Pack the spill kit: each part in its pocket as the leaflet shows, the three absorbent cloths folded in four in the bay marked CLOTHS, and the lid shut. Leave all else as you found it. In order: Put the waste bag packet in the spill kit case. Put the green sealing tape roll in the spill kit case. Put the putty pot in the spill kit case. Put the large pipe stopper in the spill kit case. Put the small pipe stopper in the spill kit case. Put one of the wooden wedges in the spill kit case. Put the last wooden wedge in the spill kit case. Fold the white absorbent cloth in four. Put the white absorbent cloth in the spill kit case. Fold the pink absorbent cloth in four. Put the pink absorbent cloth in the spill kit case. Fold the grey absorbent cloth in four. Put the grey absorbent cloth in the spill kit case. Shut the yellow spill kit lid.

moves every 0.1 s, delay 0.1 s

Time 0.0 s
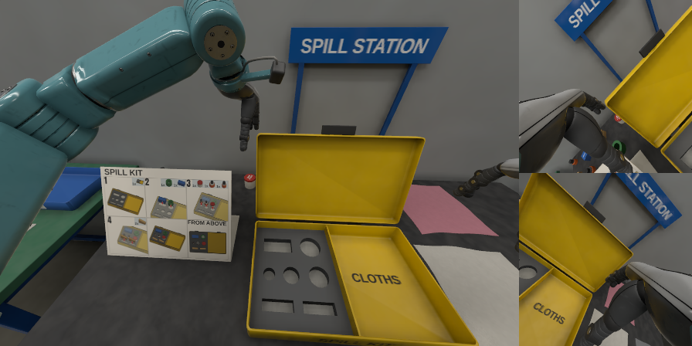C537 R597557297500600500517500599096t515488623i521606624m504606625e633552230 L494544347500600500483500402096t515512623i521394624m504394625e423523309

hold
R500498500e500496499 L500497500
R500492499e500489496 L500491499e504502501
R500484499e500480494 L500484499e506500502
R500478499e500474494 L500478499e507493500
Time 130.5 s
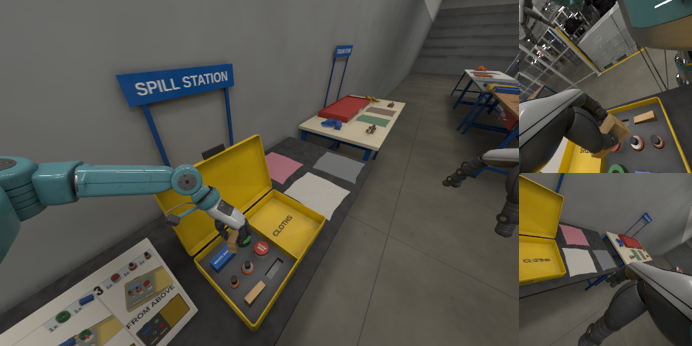C537 R598558305500600500517500599096t515488623i521606624m504606625e634549234 L483615321500600499402500521018t514470624i520437626m504437626e396547300

L539526500500519500500e546517522
L539528500500519500500e549520518
L537532500501518500500e549524513
L533536500501517500500e548527507
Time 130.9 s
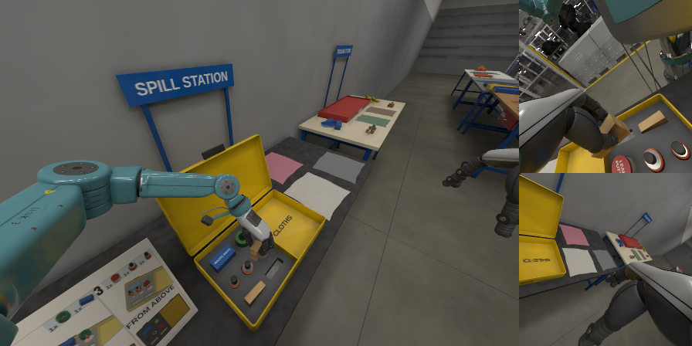C537 R598558305500600500517500599096t515488623i521606624m504606625e633549234 L500627321499600499412500548018t514470624i520437626m504437626e416555310

L526542500500513499500e542529501
L519545499500509499500t502480494i500514495m501509496
L511542499501505500500
L505533500501503500500
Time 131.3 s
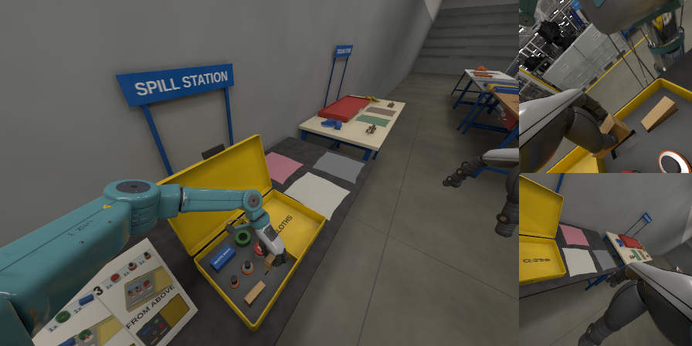C537 R598558305500600500517500599096t515488623i521606624m504606625e633549234 L510645321500600499422500563018t515471625i520437625m504437626e435567311

L502522501
L500514500
hold
hold
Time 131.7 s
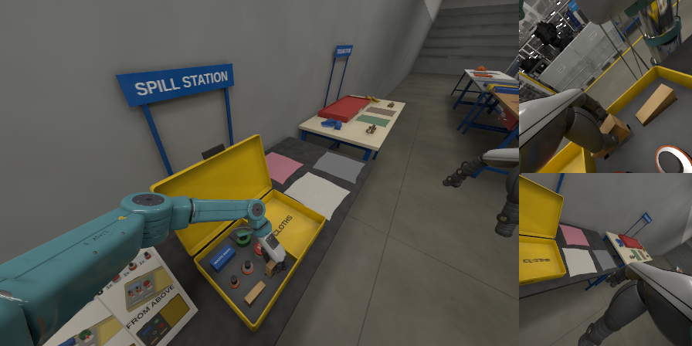C537 R598558305500600500517500599096t515488623i521606624m504606625e633549234 L511654321500600499423500564018t515471625i521438625m504437626e440574308

L500500501
hold
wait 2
L500501500500501500500
L501503500
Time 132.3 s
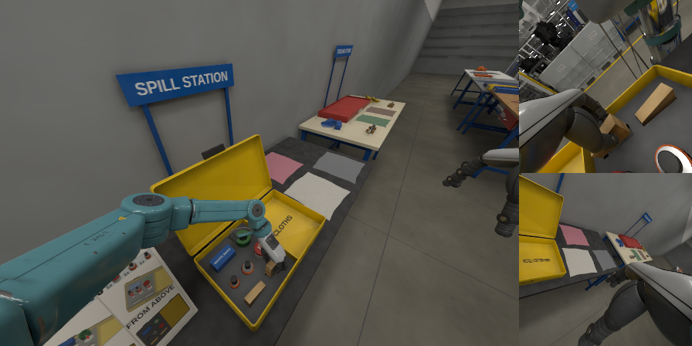C537 R598558305500600500517500599096t515488623i521606624m504606625e634549234 L511654321500600500423500564018t515471625i521438625m504437626e440574308

L501505500500501500500
L500506500
L500506500
L500506499
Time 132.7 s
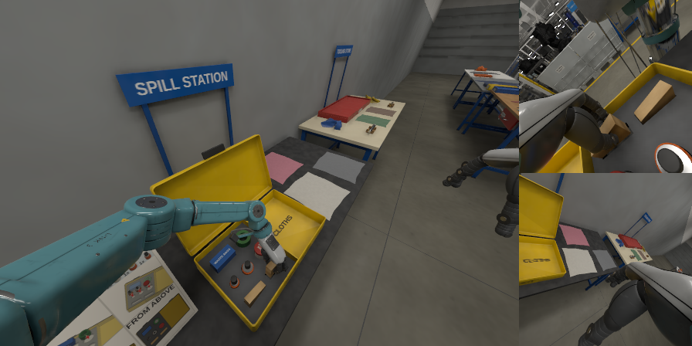C537 R598558305500600500517500599096t515488623i521606624m504606625e633549234 L511656321500600500424500565018t515471625i521438625m504437626e442576308

L500506499
L500505500
L500505501
L500506500
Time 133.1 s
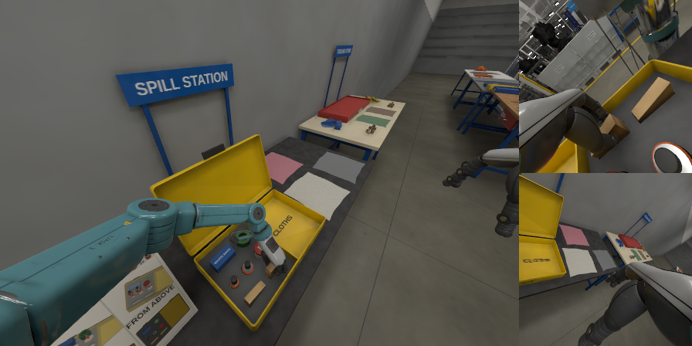C537 R598558305500600500517500599096t515488623i521606624m504606625e634549234 L511658321500600500424500565018t515471625i521438625m504437626e443577307

L500506500
L500506500
L500505500
L500505500
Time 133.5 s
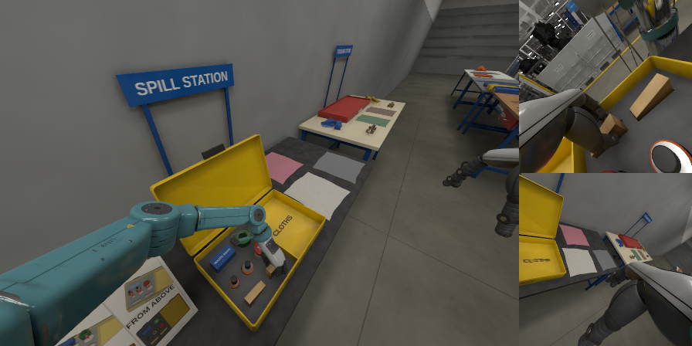C537 R598558305500600500517500599096t515488623i521606624m504606625e634549234 L511661321500600500424500565018t515471625i521438625m504437626e444579306

L500506500
hold
L500500500
hold
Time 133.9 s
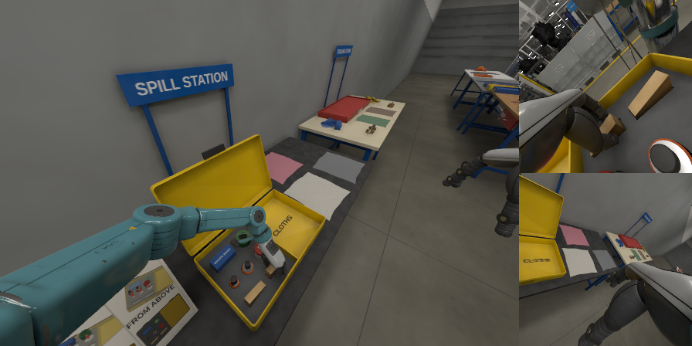C537 R598558305500600500517500599096t515488623i521606624m504606625e634549234 L512662321500600500424500565018t515471625i521438625m504438625e445580305

L500500500
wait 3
Lt502484495i500509497m500506498
Lt500495499i500503499m500502499
Lt500501500i500499500m500499500
Lt500501500i500499500m500499500
Lt500501500i500498500m500498500
Lt500502500i500498500m500498500
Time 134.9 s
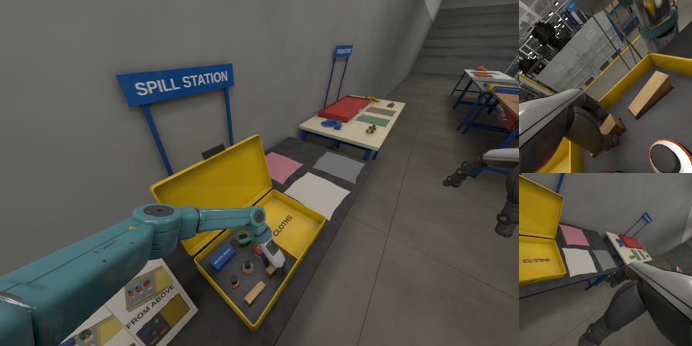C537 R598558305500600500517500599096t515488623i521606624m504606625e634549234 L511662321500600500424500565023t515473625i521436625m504436626e445580305

Lt500505500i500495500m500494500
Li500495500
Lt500502500
hold
hold
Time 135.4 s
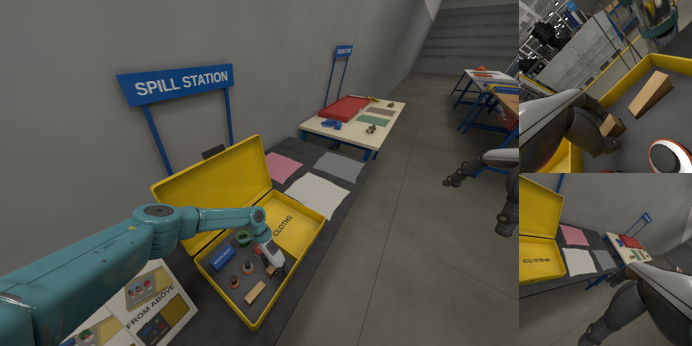C537 R598558305500600500517500599096t515488623i521606624m504606625e634549234 L511662321500600500424500565032t515477625i521430625m504430626e445580305

hold
L499495500
L499488500
L500477500
L500467500500498500500
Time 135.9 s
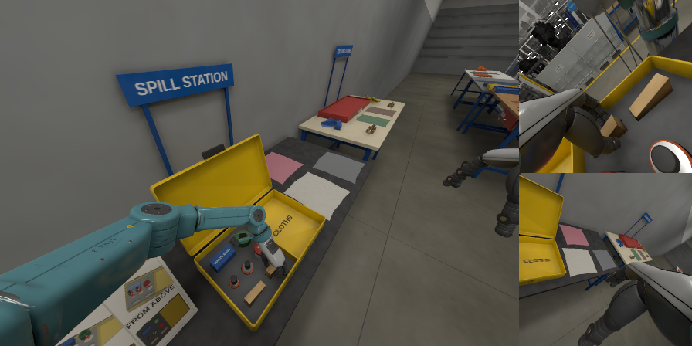C537 R598558305500600500517500599096t515488623i521606624m504606625e633549234 L511660321500600500424500565032t515477625i521430625m504430626e443578306

L497461501500493500500
L495462502500488500500e474474509
L494471503500485500500
L494482503500483500500
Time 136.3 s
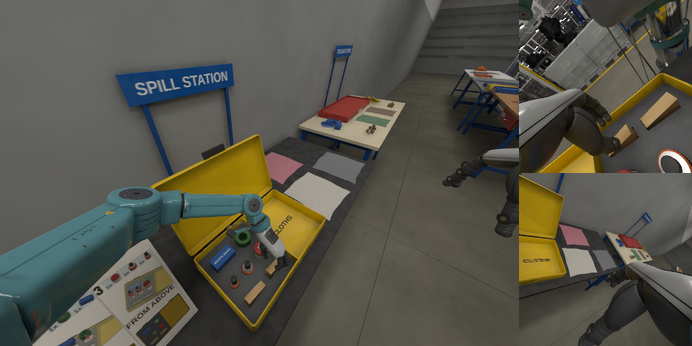C537 R598558305500600500517500599096t515488623i521606624m504606625e634549234 L510645322500600500418499557032t515477625i521430625m504430626e434569310

L494487503499482500500
L493488503499482500500
L493488503500482500500
L493488503500482500500
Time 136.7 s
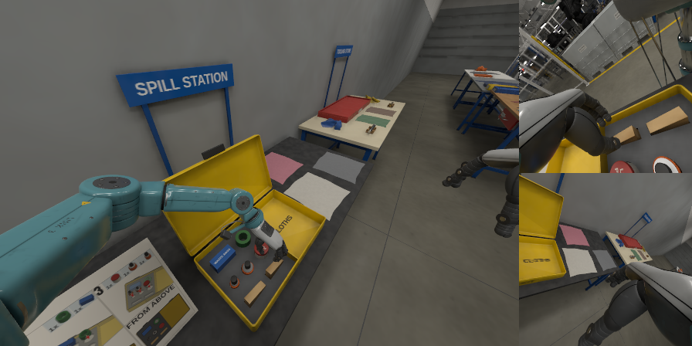C537 R598558305500600500517500599096t515488623i521606624m504606625e634549233 L508638323499600500406499534032t515477625i521430625m504430626e425563310

L494488503500482499500e486481501
L493489503500482500500e488480501
L493488503500482500500e489482500
L494487503500482500500e490484499
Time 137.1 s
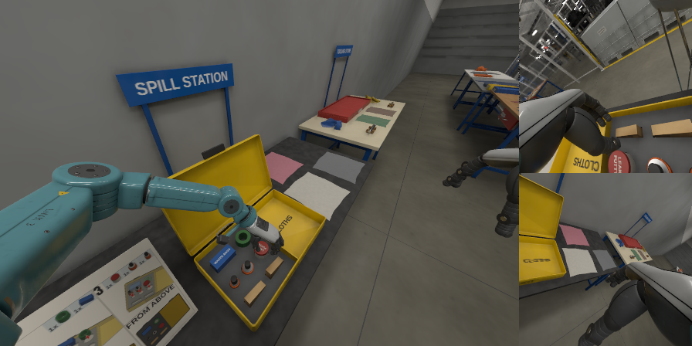C537 R598558305500600500517500599096t515488623i521606624m504606625e634549234 L505633324499600500400499508032t515477625i521430625m504430626e418555311

L494488503500482500500e490487498
L494488503500482500500e489491497
L493488502499482500500e489496496
L493488503499482500500e488500495
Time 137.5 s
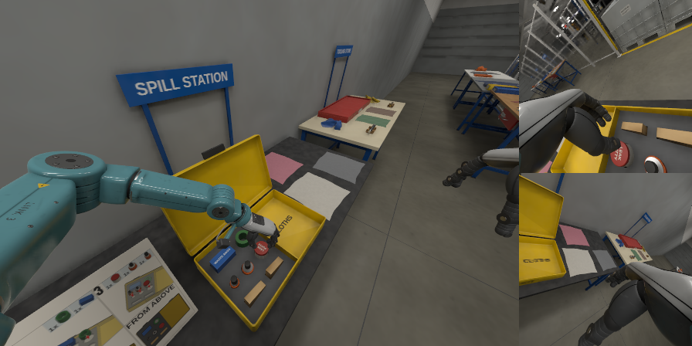C537 R598558305500600500517500599096t515488623i521606624m504606625e633549234 L502627326499600500402499482032t515477625i521430625m504430626e414550310

L493488503500482500500e489502495
L494489503500482500500
L494488503500482500500
L494488503500482500500
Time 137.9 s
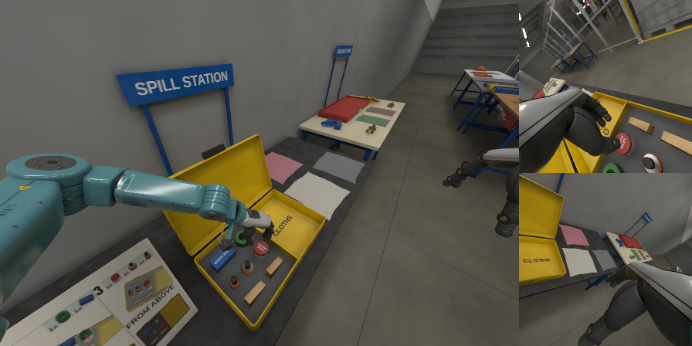C537 R598558305500600500517500599096t515488623i521606624m504606625e634549234 L499622327500600500410500457032t515477625i521430625m504430626e409550308

L493488504500481500500
L493488504501481500500
L494488503501482500500
L494489502500483500500
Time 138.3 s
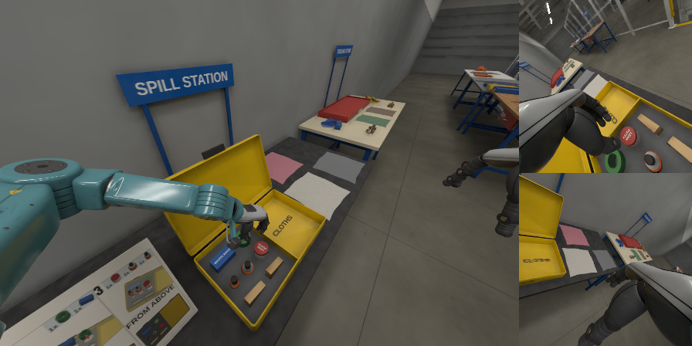C537 R598558305500600500517500599096t515488623i521606624m504606625e634549234 L496617328500600500425500434032t515477625i521430625m504430626e407552306

L494489503500482500500
L493488503500482500500e503495502
L494488503500482500500
L494488503500482500500
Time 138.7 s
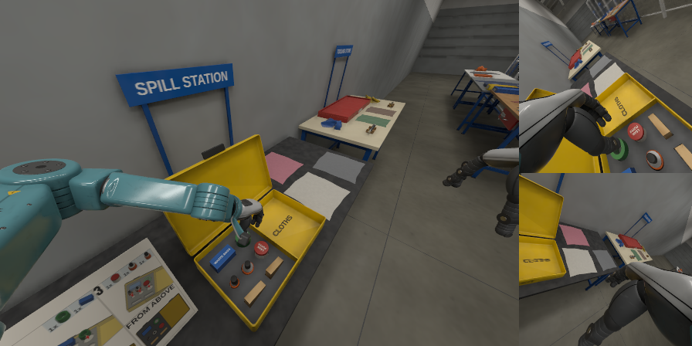C537 R598558305500600500517500599096t515488623i521606624m504606625e634549234 L493612329500600500445500416032t515477625i521430625m504430626e407551307

L494488502500482500500
L494488502500483500500
L494490503500486501500
L496492503500489501500
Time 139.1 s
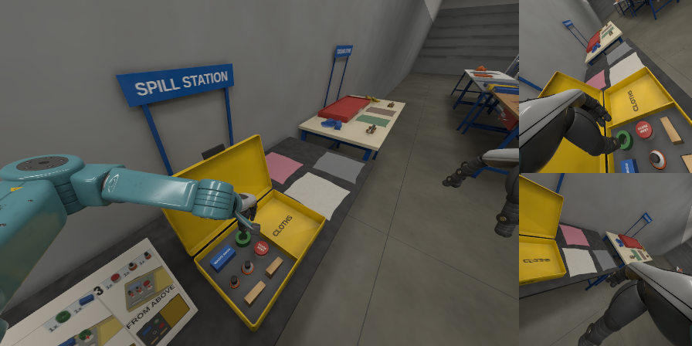C537 R598558305500600500517500599096t515488623i521606624m504606625e634549234 L491607331501600500469500405032t515477625i521430625m504430626e409550308

L498495502500492500500
L498497500500495500500
L499499500
hold
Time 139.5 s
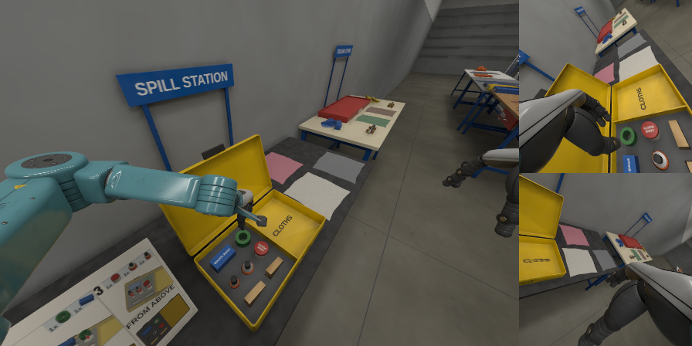C537 R598558305500600500517500599096t515488623i521606624m504606625e633549234 L489604331500600500482500402032t515477625i521430625m504430626e411550309

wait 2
B500499501
B501496503
B503491506
B504486509
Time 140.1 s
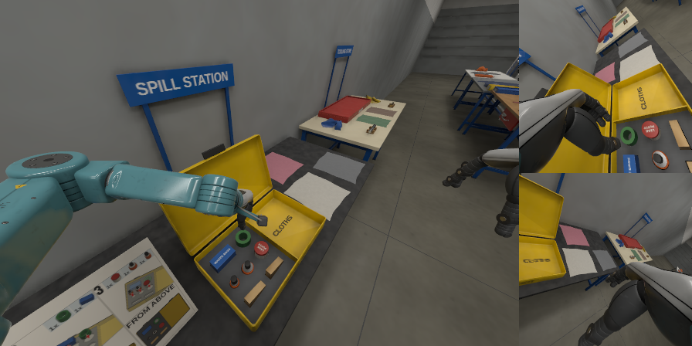C537 R598558305500600500517500599096t515488623i521606624m504606625e634549234 L489604331500600500482500402032t515477625i521430625m504430626e412550309

B505481512
B507477515
B509472518
B510468521
